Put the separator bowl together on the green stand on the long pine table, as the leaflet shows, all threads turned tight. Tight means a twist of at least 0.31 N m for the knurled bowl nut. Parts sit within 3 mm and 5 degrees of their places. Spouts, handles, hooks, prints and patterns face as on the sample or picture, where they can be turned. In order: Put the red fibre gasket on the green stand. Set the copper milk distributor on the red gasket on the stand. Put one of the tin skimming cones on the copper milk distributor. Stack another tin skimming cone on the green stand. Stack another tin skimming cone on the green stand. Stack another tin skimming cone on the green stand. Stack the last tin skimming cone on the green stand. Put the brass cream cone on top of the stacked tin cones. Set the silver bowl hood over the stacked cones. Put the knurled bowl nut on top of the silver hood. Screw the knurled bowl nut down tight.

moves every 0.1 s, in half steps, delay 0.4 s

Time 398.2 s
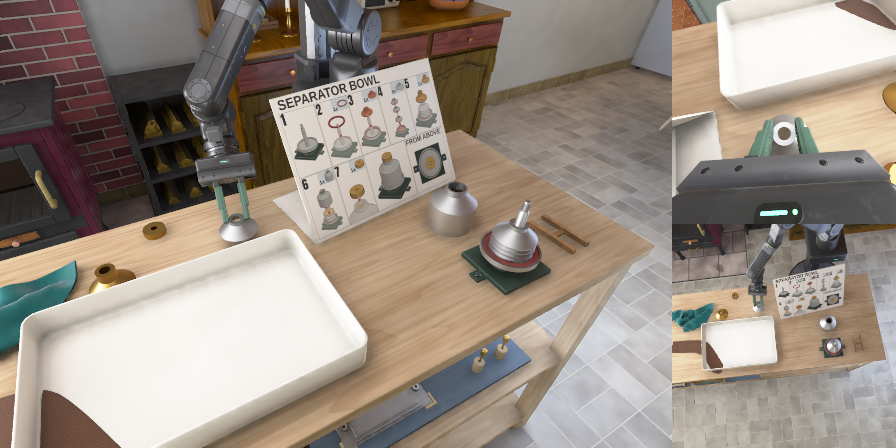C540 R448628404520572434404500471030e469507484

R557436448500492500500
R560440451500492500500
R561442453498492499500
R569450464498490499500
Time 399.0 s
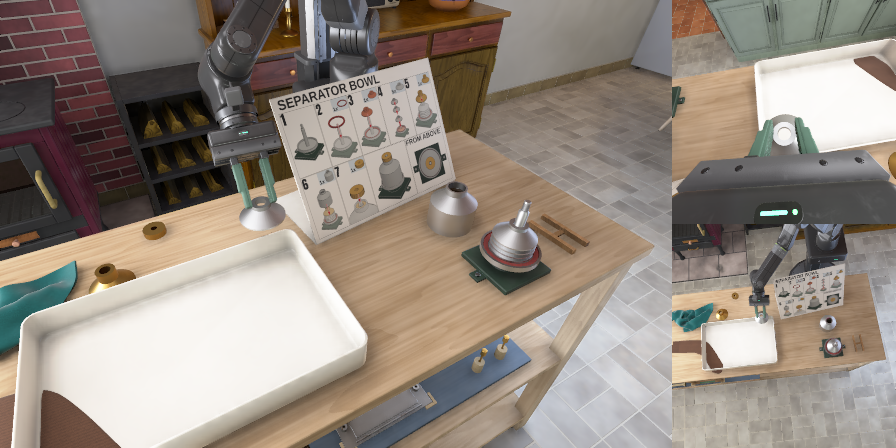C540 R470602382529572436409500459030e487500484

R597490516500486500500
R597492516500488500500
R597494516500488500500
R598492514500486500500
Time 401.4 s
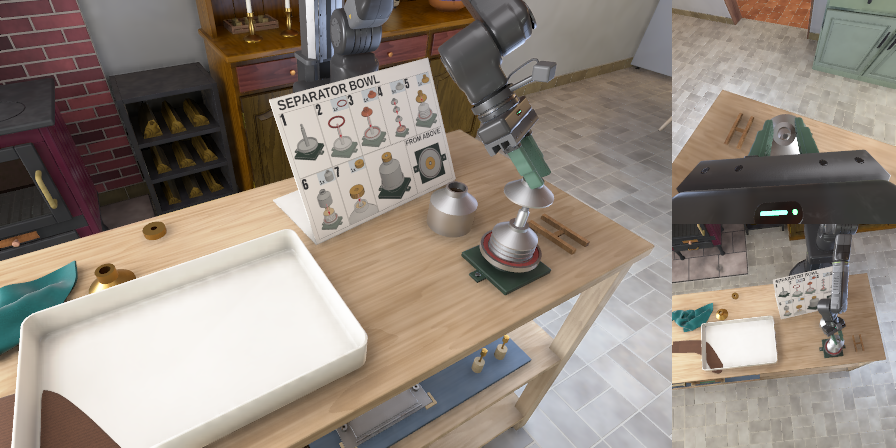C540 R583596388556571458440500420030e535497487

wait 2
R499506502
R499516502
R498528501
R498538501
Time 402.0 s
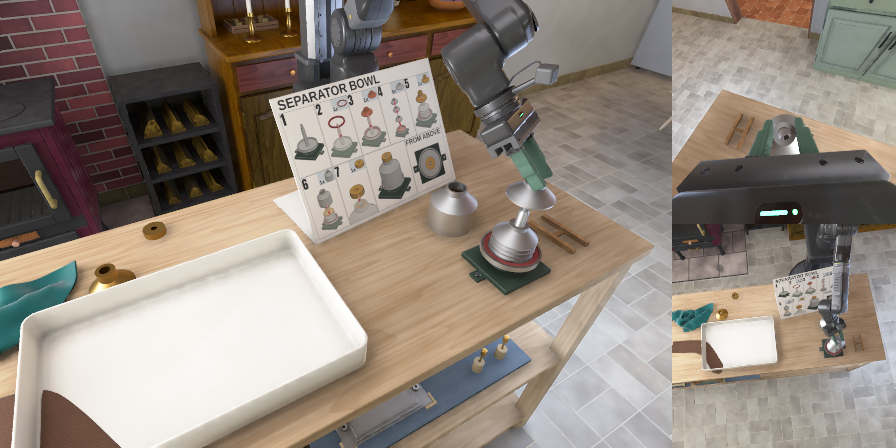C540 R583596388556571458440500420030e536498487

R499540502
R500538500
R499536502
R499538502
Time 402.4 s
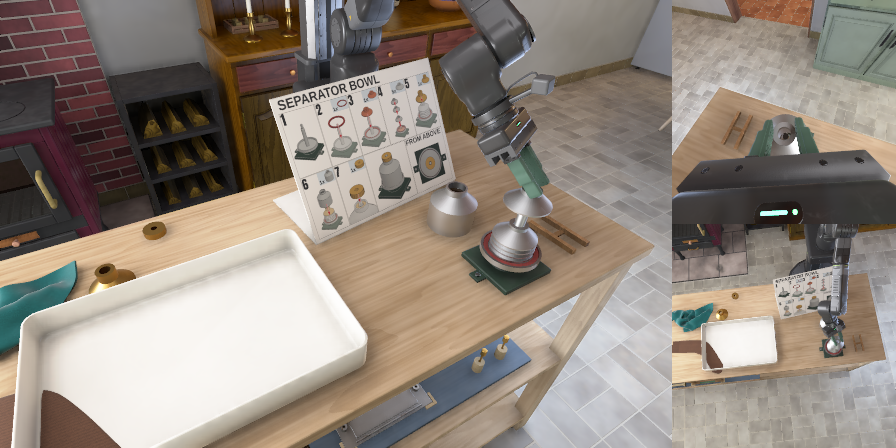C540 R583602388556571458440500420030e536500484

R499536502
R499530502500500500529
R499520502
R499508502
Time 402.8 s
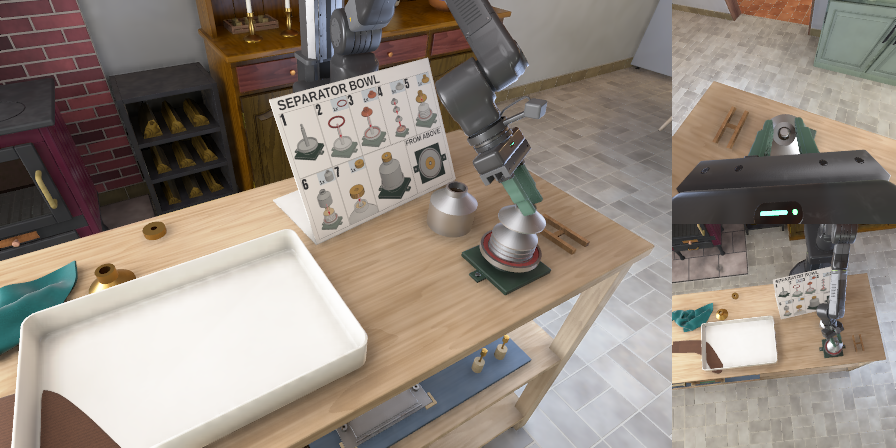C540 R583611388556572458440500420030e537504480

R499502502
hold
hold
hold
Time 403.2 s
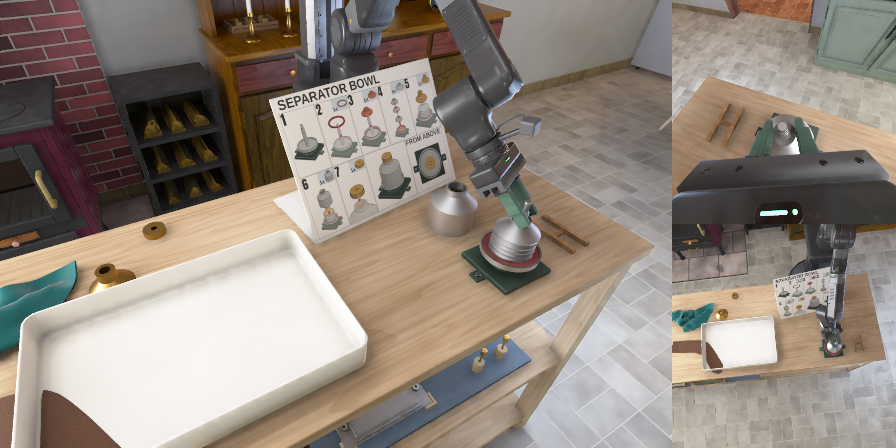C540 R583616388556572458440500420043e538507477

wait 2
R494494505
R489488509
R483478516
R474470519
R459466519500502500500
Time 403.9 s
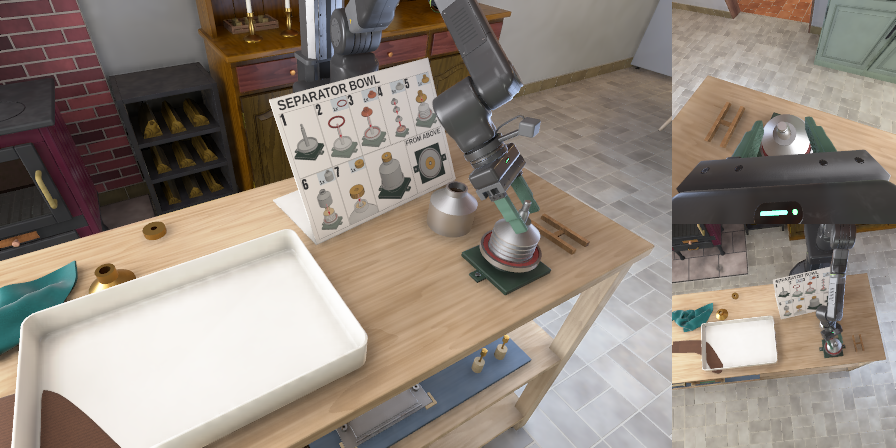C540 R583616388556572458440500420059e538507478

R447466516500506500500
R432470505500510500500
R421476494500514500500
R409482482498518499500
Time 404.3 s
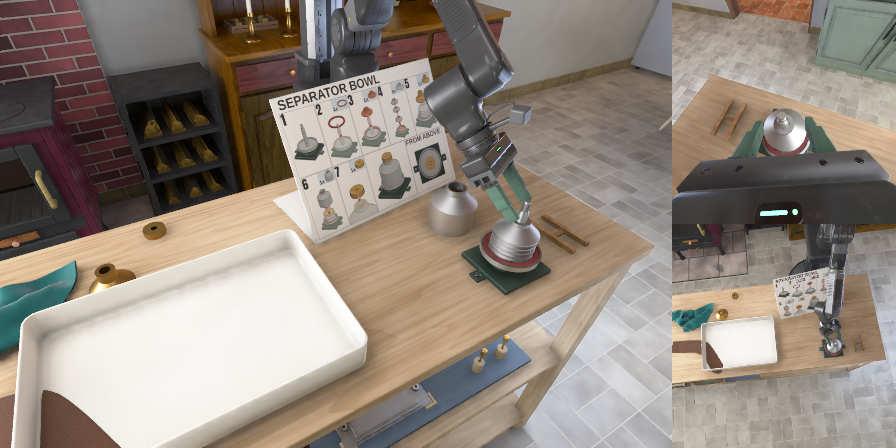C540 R577611391556571458440500420059e534501482

R401488475498522499500
R396490470500524500500
R396492470500524500500
R398492470498524499500
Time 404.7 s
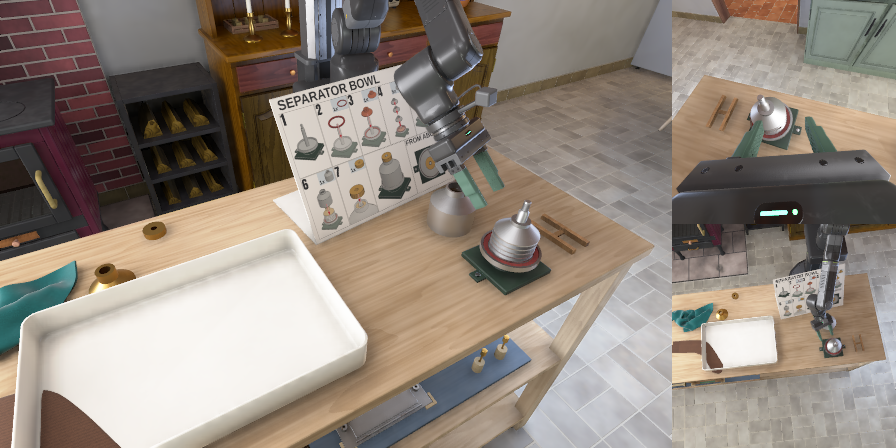C540 R559605390551571452432500427059e526497485

R396490470498522499500
R396490470498522499500
R396492472498524499500
R398490472498524499500
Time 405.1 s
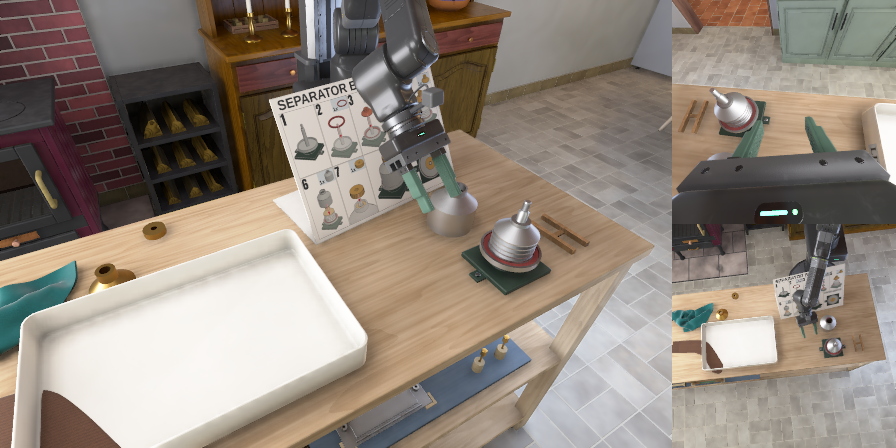C540 R537604383542570443420500440059e517496484

R398490472500522500500
R398492472500522500500
R398494472498522501500
R398496479498522501500
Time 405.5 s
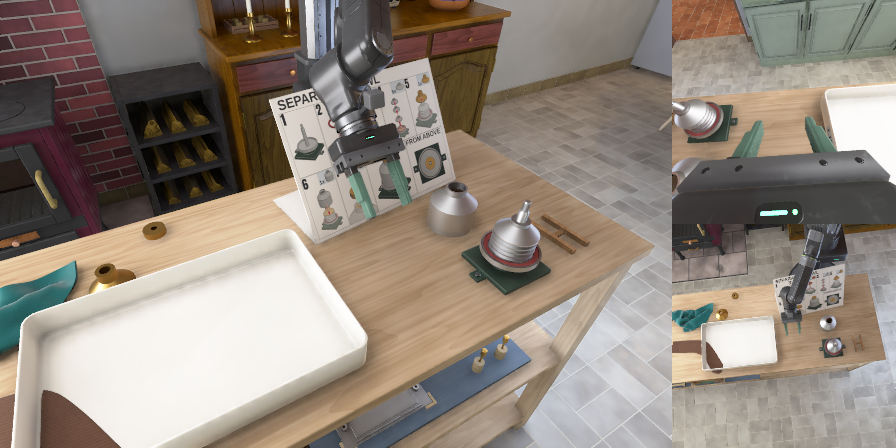C540 R513602376533570436411500455059e508498482

R397500489498522499500
R394506498498522499500
R394512505498522501500
R395516511498522501500
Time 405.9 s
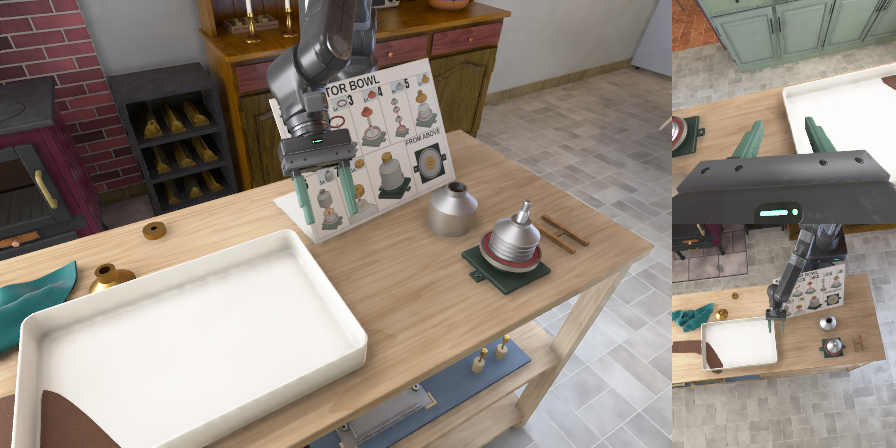C540 R488601370520569431404500472059e500501480

R395520517500522500500
R394522519500522500500
R394522519498520501500
R394522519498520501500
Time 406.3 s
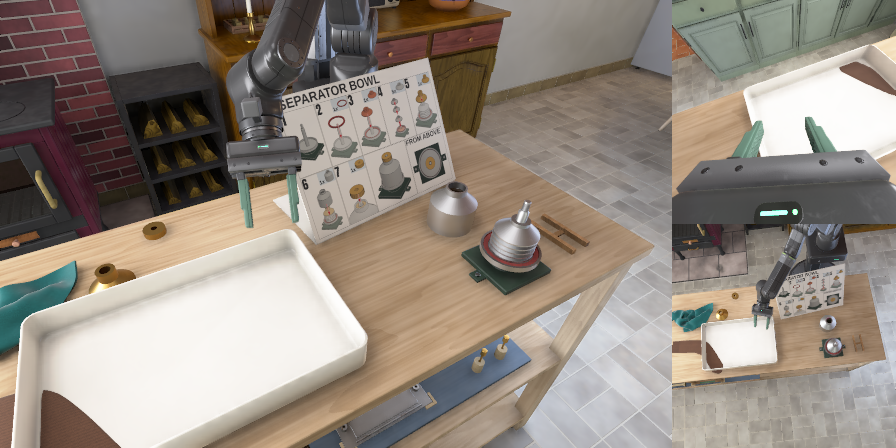C540 R467604370510568428401500486059e491504479

R394520519498522501500
R395522517500522500500
R395522517500522500500
R393520519498520501500
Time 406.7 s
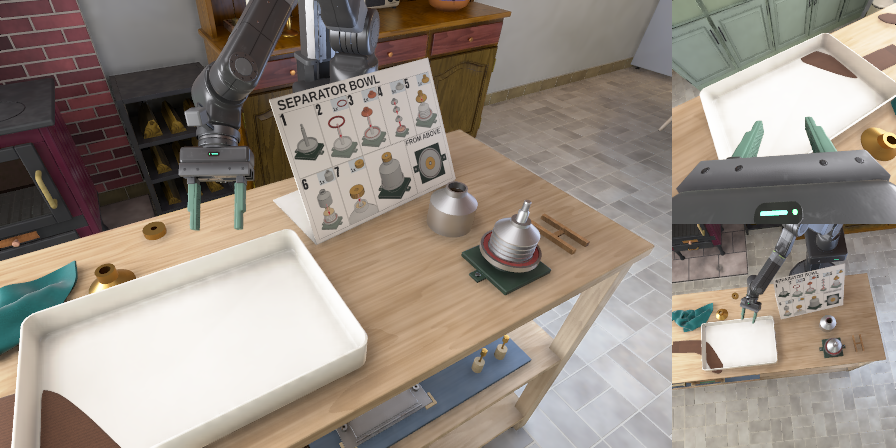C540 R443609374499568426400500502059e481508478

R394520519498520501500
R399522519498520501500
R406524514499518502500
R422526509499514502500
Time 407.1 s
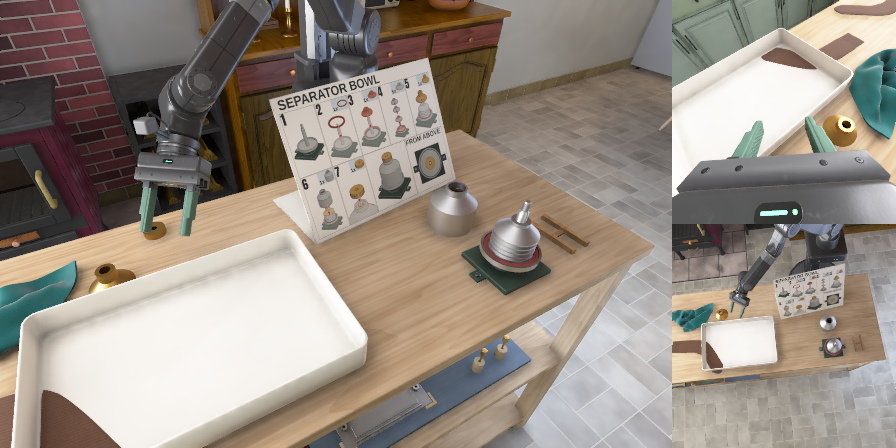C540 R420615377487567427402500518059e471514477

R441528504500510500500
R463526498500506500500
R480522496498504501500
R493514496
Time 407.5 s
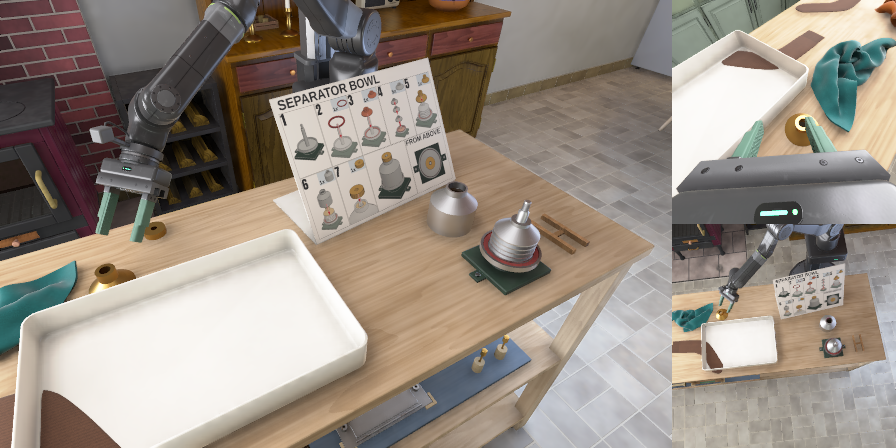C540 R397621380477567429405500532059e462522475

R499508498
R500502500
hold
hold
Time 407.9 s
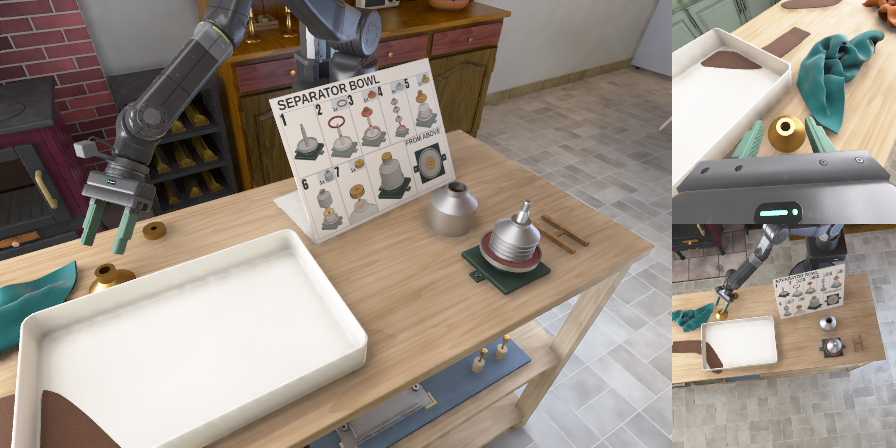C540 R393626379475566429406500534059e459528473

R502498501
hold
hold
R499504498
R498514493
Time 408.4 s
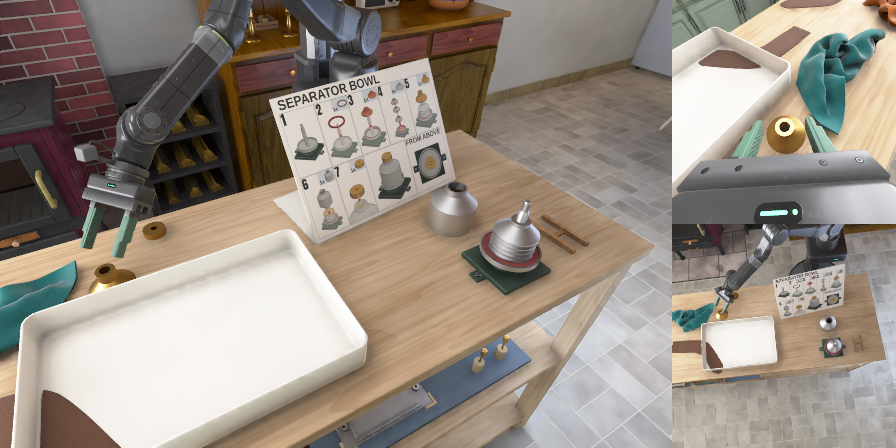C540 R393626379475566429406500534059e459529473

R496526486
R494532484
R496532486
R498526491500500500467
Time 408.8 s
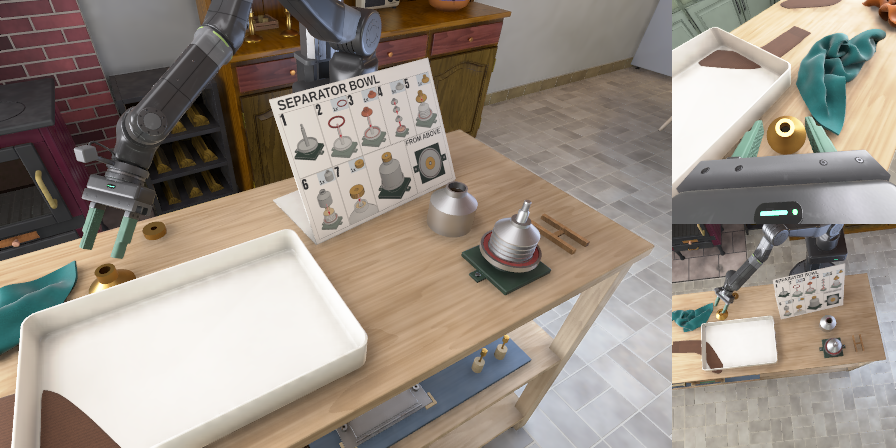C540 R393627378475566429406500534059e458530472

R501516498
R499506502
R499502502
hold
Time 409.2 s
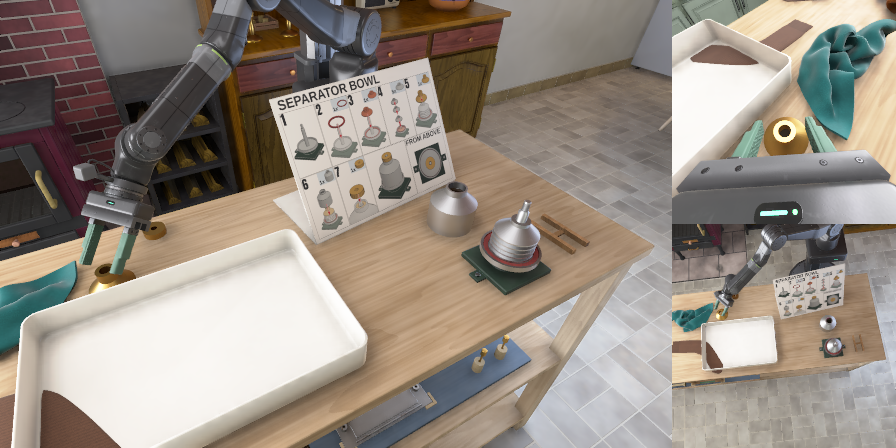C540 R392635374475566429406500534059e457538469

R501498502
hold
hold
hold
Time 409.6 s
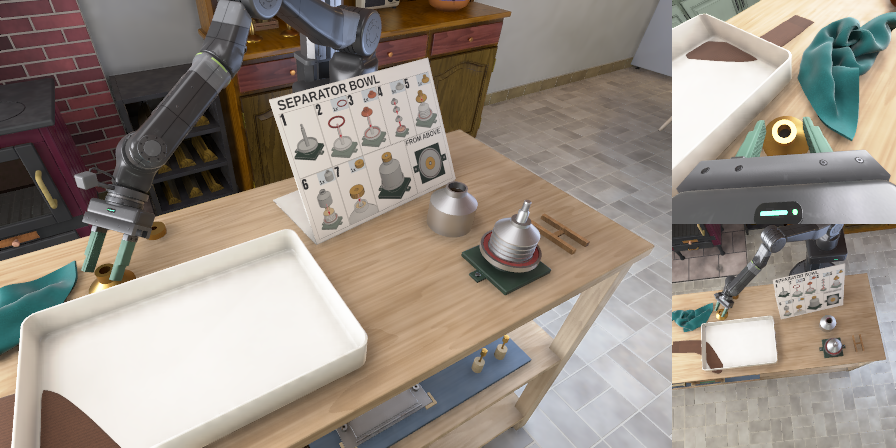C540 R391636374475566429406500534033e457539469

R501490502500500500490
R503480503
R513464504500498500500
R528454504500494500500
R548444506500492500500
R567442507500488500500
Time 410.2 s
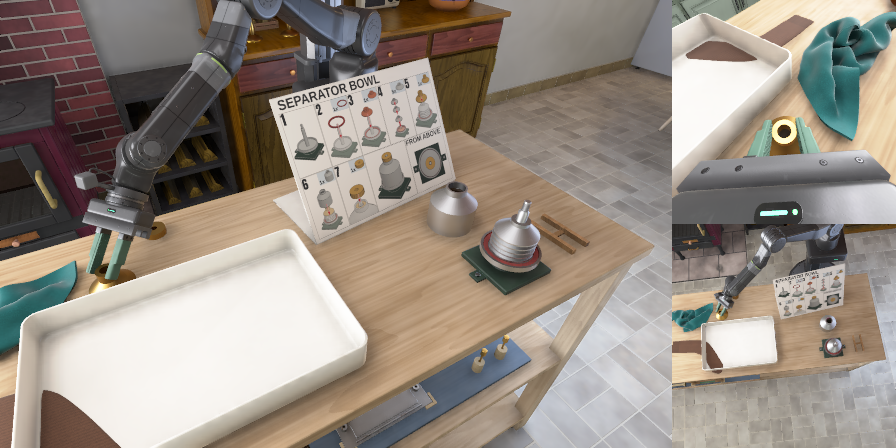C540 R391635374475566430406500534032e457537469

R583442507500486500500
R591446508500486500500
R596446507500484500500
R595446509500484500500
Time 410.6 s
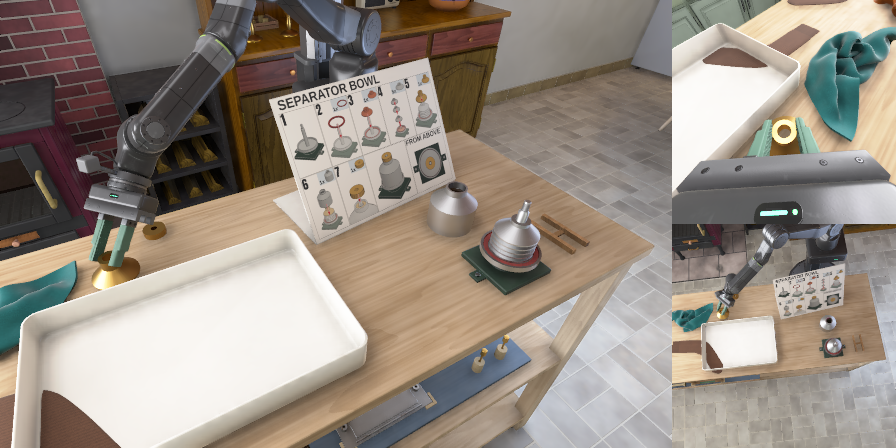C540 R399625374478566428404500529032e463526472

R595446509500484500500
R595446509501482498500
R595446509501482498500
R595446509500482500500
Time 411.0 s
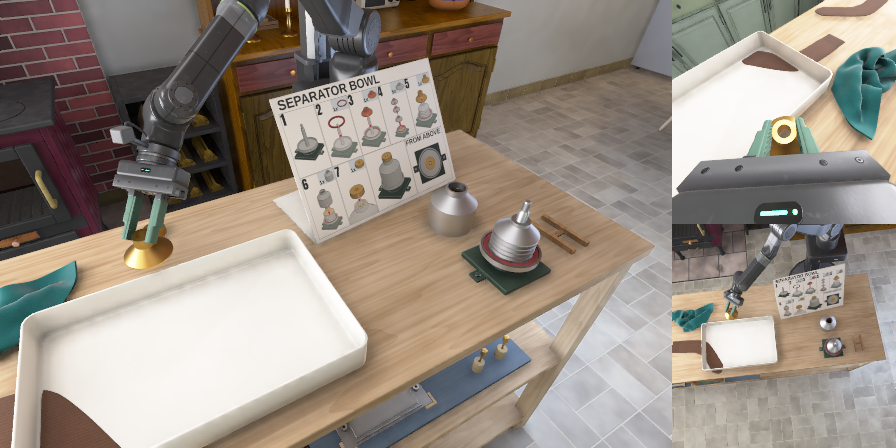C540 R419614376486566426402500518032e473513477

R595446509500482500500
R596450507500482500500
R598460508500482500500
R601470511500482500500
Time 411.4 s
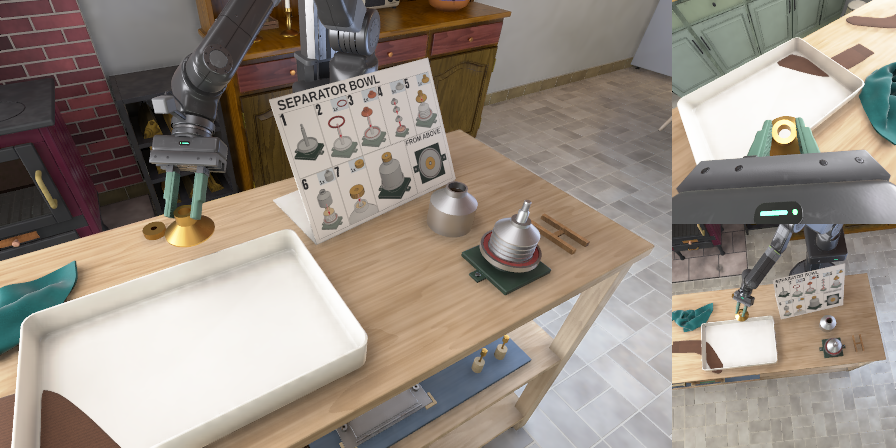C540 R440603377496567425400500506032e483502483

R603480511498480499500
R604490509499480498500
R605496510501478498500
R607496510500478500500
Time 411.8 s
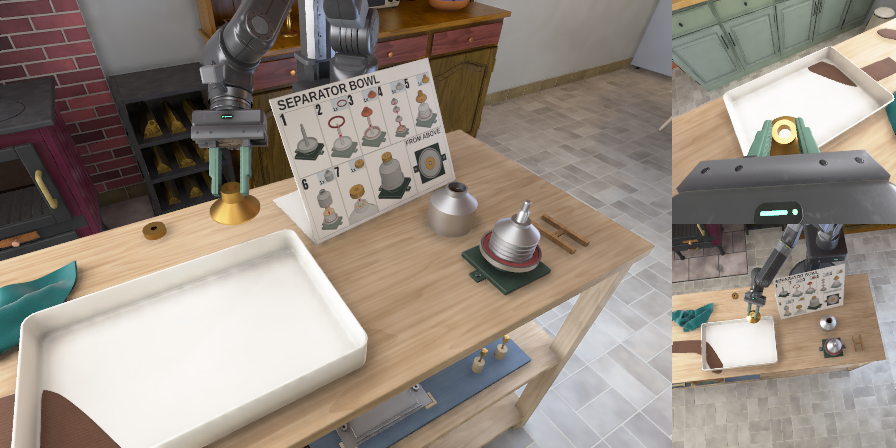C540 R462593378506567426400500492032e492494489

R607496510500478500500
R607498510500478500500
R607498510500478500500
R607496512500478500500
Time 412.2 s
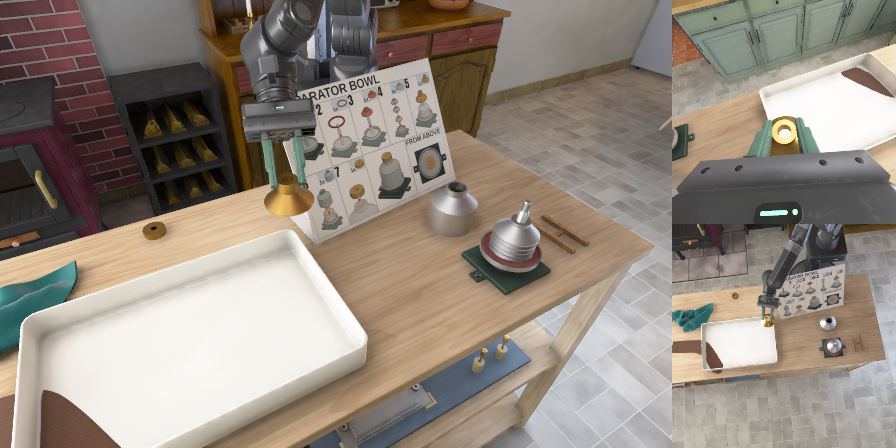C540 R485592380518566427403500477032e500491491

R605496512500478500500
R605498510501478498500
R607498510499478498500
R607496512498478499500
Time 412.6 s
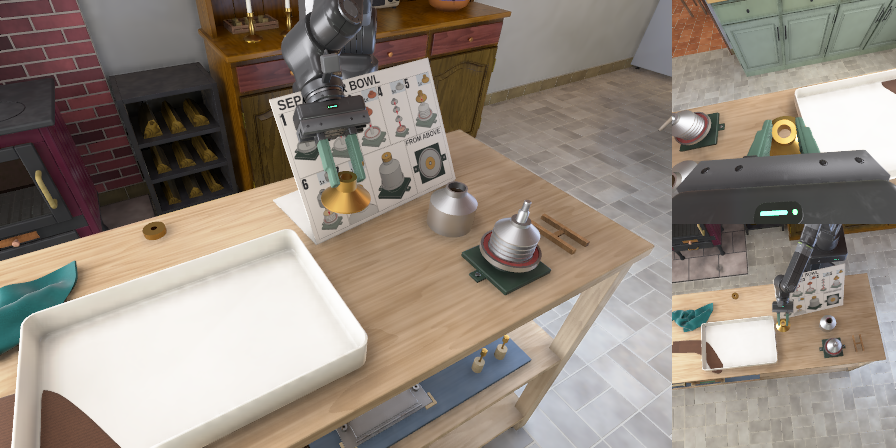C540 R508592382529567431408500461032e508490492

R605496512500478500500
R605496512500478500500
R603498511500478500500
R601498511500480500500
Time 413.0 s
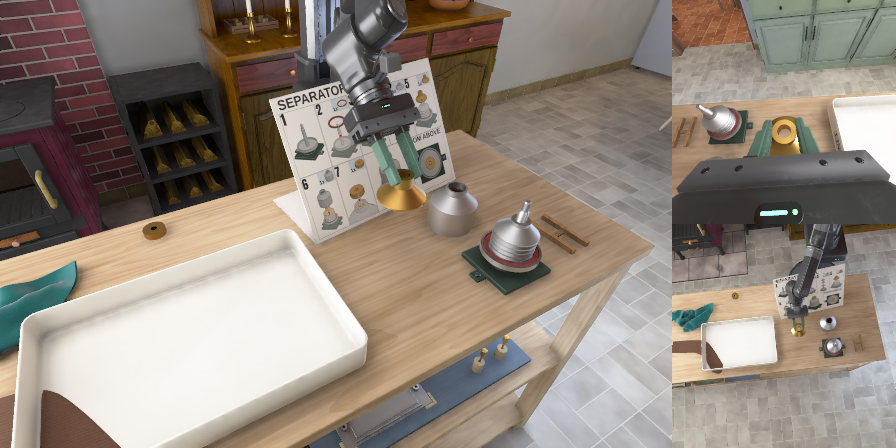C540 R532592383540566437416500446032e516491492

R599500510500480500500
R593500510498480499500
R585502510499482498500
R576506510501484498500
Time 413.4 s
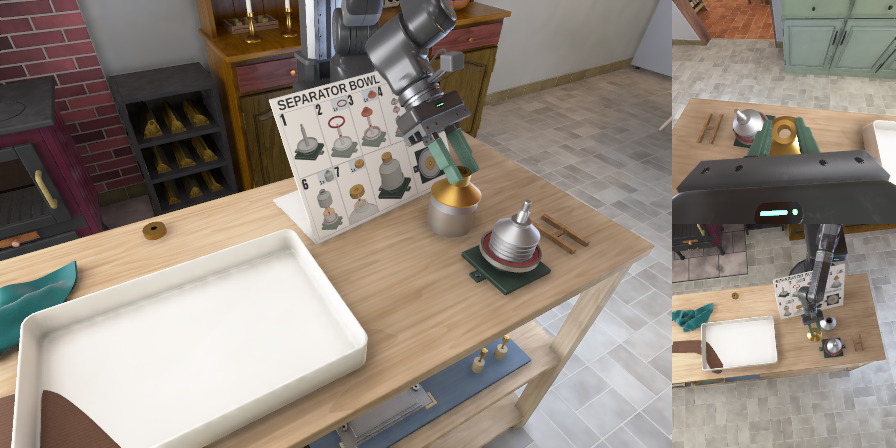C540 R555591385550567445426500433032e524492490

R560508507500488500500
R542508506500492500500
R521508506
R507504504
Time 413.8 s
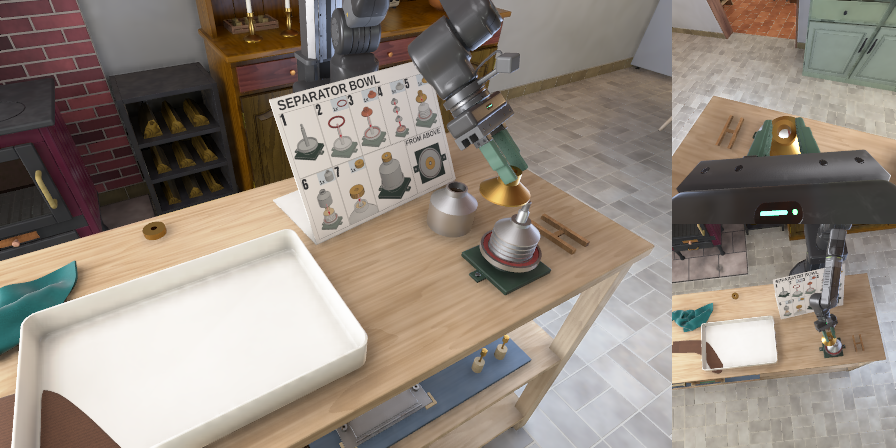C540 R575592387557566452436500423032e531495488

R501500502
hold
hold
hold
